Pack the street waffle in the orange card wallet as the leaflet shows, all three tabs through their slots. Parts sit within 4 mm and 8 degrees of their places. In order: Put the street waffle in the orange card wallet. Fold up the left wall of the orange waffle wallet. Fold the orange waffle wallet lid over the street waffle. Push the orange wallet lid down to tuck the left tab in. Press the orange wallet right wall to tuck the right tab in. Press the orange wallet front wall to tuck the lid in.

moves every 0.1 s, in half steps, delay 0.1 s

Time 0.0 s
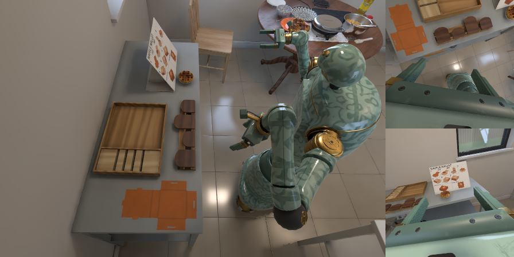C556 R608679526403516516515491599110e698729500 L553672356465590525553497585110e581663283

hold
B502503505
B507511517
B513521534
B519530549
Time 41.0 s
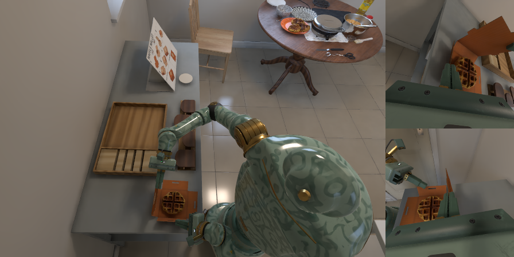C556 R473726322482548414404474505001e540705412 L494748293424557532504455589001e563718208

R537512499499494533500
R537512499498494532500
R534514498500494531500
R531516498501496532500
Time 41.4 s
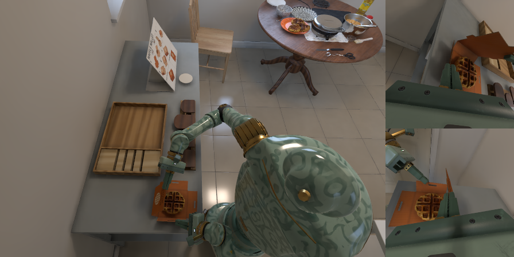C556 R481728322471543415414450504001e554709412 L494748293424557532504455589001e563718208

R534518498500496535500
R538516498499494533500
R546516498500494535500
R548518499500496535500
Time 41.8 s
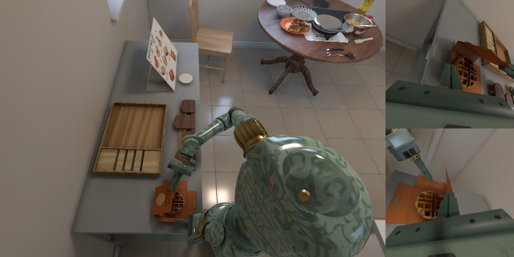C556 R488732321461535415430429504001e568712410 L494748293424557532504455589001e563718208

R548520499500496531500
R544520499501498525500
R531518500501498518500
R516512500502498511500
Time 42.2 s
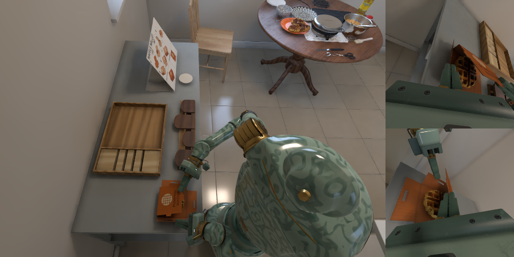C556 R497736321454525415448414503001e584713406 L494748293424557532504455589001e563718208

R503504501
R497498502501498497521
R495498503
hold
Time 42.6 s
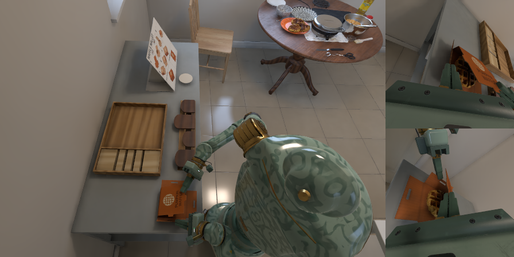C556 R499737321453524415452412502012e586713404 L494748293424557532504455589001e563718208

hold
hold
R502500499501500490500
R502500499501502478500
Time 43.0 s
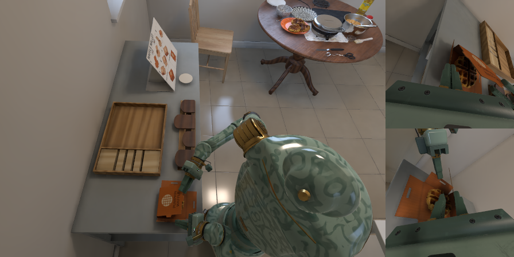C556 R499737321454524415452413502022e585713405 L494748293424557532504456589001e563718208

R502502499503504470500
R503504501502504464500
R503502501502504461500
R503502501502504461500
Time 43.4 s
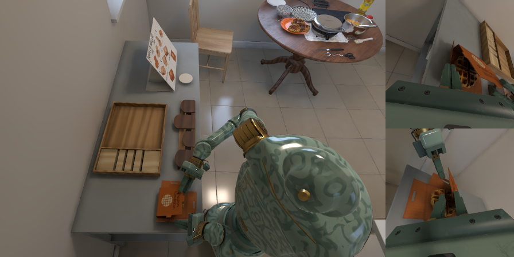C556 R499738321459536416432427502022e579710410 L494748293424557532504456590001e563718208

R504504500505504462500e473502505
R504506500505504462500
R504504500505504462500
R507506500505502462500
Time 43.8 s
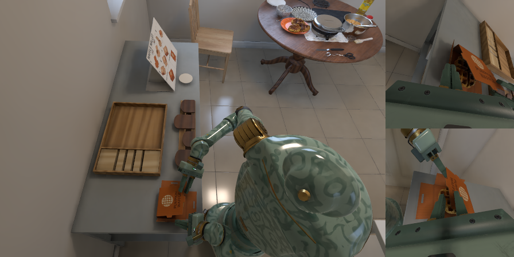C556 R500738321467547418416445503022e574710411 L494748293424557532504456590001e563718208

R507510500508502463500
R507516500509504464500
R507526500509504469500
R507536500508502479500
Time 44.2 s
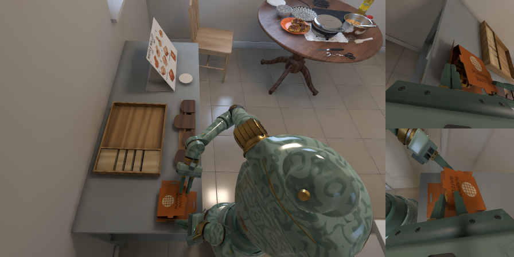C556 R501741321479558421405470503022e566710413 L494748293424557532504456590001e563718208

R504538500506500494500
R502532499501500506500
R502518499
hold
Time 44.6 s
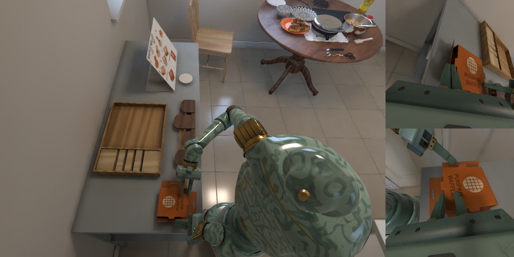C556 R502748321483562424403477503023e564711412 L494748293424557532504456590001e563718208

hold
R500500500
hold
R498500501 L501498502493500500500
L500496504486500499500
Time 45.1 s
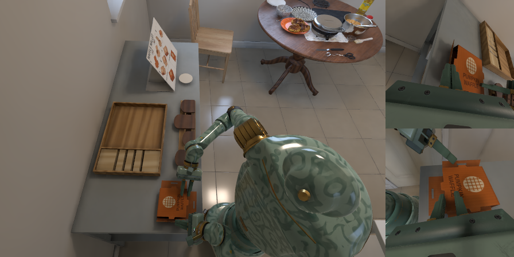C556 R502749321482562424403476503022e565711411 L494748293424557531504456590001e563718208

R498500501 L501496509479500501500
L502496511475500501500
L503496512472500500500
L500496512471500499500
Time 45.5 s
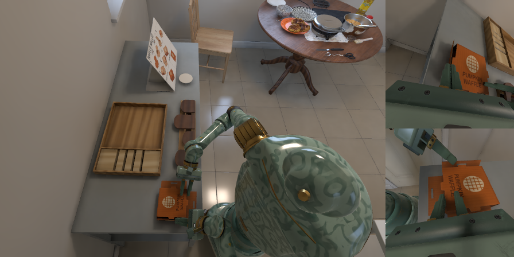C556 R502749321482562424403476503022e565711412 L494747295424561520504474596001e559718215

L500498512472500500500
L502498511474500499500
L502500511477500500500
R500500500 L501500509479500501500
